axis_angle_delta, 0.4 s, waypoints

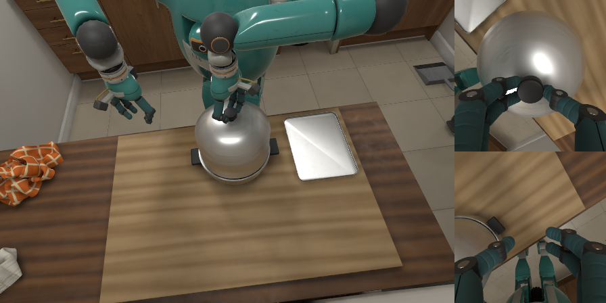R 494 -38 246, 1 -1 -100, -10 -100 1, 41, tips 0 -29 145, 12 28 146, -12 28 147. L 407 190 250, -1 2 -100, 98 -18 -1, 25, tips 0 23 145, 12 -19 146, -12 -18 146. Base. Camera 803 383 805, -44 -24 -86, -37 93 -7

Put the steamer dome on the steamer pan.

right position: 0.0 0.0 0.0; thumb: 0.0 0.0 0.0; index: 0.0 0.0 0.0; middle: 0.0 0.1 0.0
left position: 0.1 -0.1 -0.9; gripper: 1.0; thumb: 0.0 -2.6 -1.1; index: 0.0 2.5 -1.1; middle: 0.0 2.0 -0.8
base: 0.0 0.0 0.0
